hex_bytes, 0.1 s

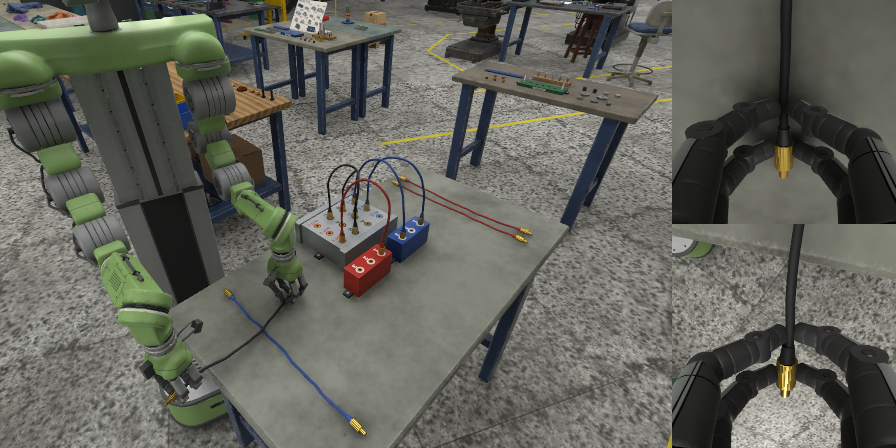R -343 794 466, 1 100 0, 84 -1 -54, 2, tips 18 -4 144, 18 14 147, -18 15 146, -18 -11 145. L -143 837 770, 0 100 1, -89 0 45, 3, tips 19 9 147, 18 -10 147, -18 -13 146, -18 13 146. Base. Camera 852, 0 60 80, 100 1 0

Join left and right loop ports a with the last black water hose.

8018037FB800800800FFF8008008008008008008008008008008008008008027D2800800800FFF800800800800800800800800800800800800800800800
